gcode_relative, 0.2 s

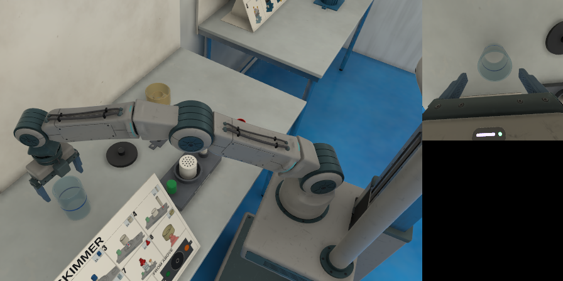R 680 312 927, -1 1 -100, -14 -99 -1, 104. Base. Camera 136 618 1739, 23 -60 -77, -90 -42 6

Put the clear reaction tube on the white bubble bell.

G91 G1 X0.4 Y0.0 Z-0.5 A-0.4 B-0.1 C0.4 S104.3
